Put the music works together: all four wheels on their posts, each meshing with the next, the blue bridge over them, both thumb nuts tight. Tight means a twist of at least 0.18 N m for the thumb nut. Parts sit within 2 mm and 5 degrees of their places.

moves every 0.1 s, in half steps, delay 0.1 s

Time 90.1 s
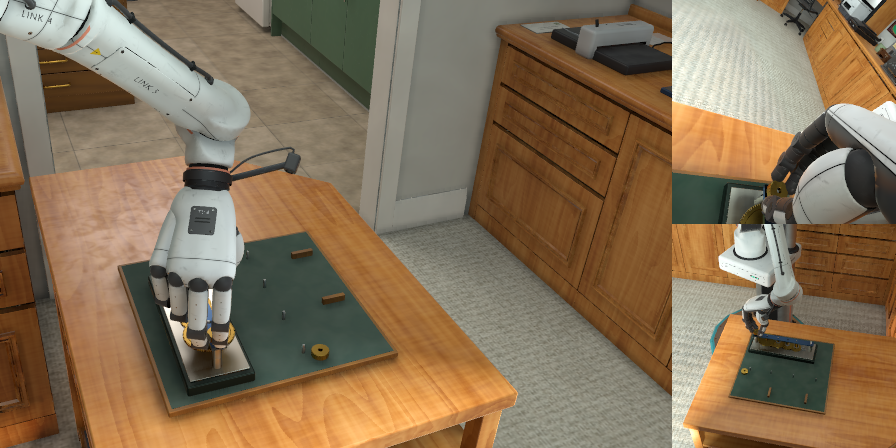C532 R471670452500600500500500400016t527547677i527587678m504581678r486559588l469558579e416546418

Rt504498500i500504500m496499500
Rt502497500i501505500m497501500
Rt497496500i505502500m499504500
Rt489496500i510496500m506509500
Rt482499500i514490500m512511500
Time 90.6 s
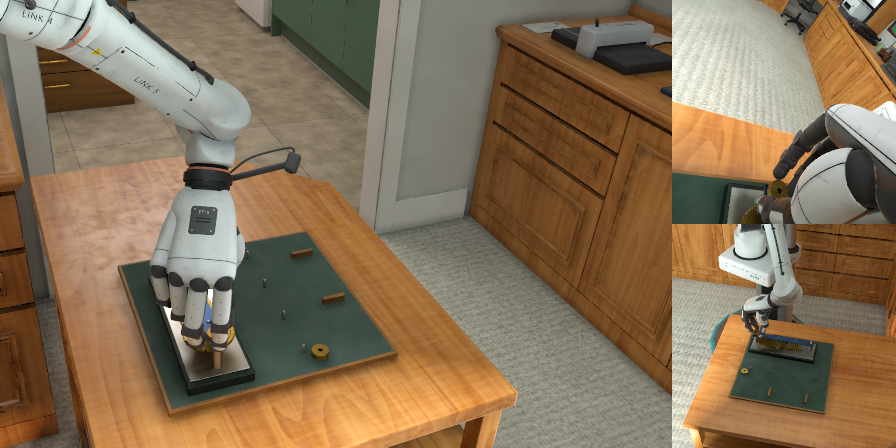C532 R471670452500600500500500400022t529544677i530592678m501582678r486559588l469558579e416546418

Rt482502500i512488500m514509500
Rt490505499i505491499m510503499
Rt498509499i498493499m504497499
Rt504511499i494494499m500493499
Rt506509499m499492498
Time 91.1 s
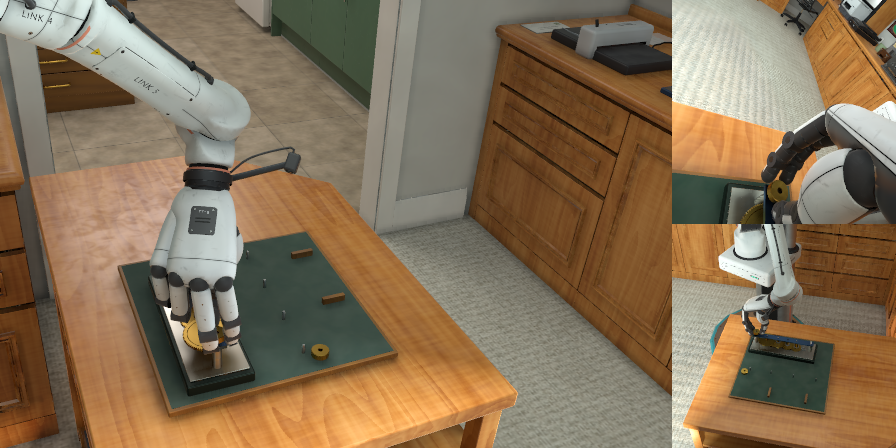C532 R471670452500600500500500400015t510548677i541578677m516591678r486559588l469558579e416546418

Rt506508499i497498500
Rt507507498i497499499m497493498
Rt508507498i496500499m495492498
Rt510507498i495501499m494491498
Rt511508498i494501499m494490498
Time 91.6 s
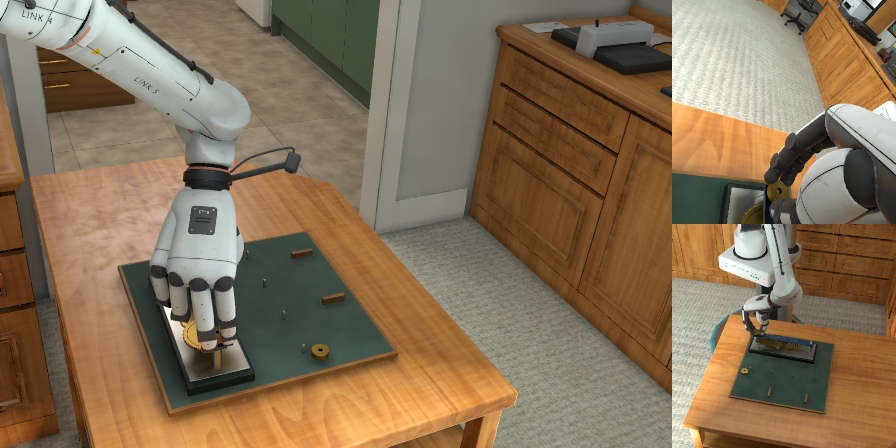C532 R471670452500600500500500400016t514547677i537580678m513589678r486559588l469558579e416546418

Rt511509497i493500498m494489498
Rt510511497i493499498m495489498
Rt508512497i494497498m496490498
Rt505502500i496501500m497496500
Rt504499500i499502500m496499500
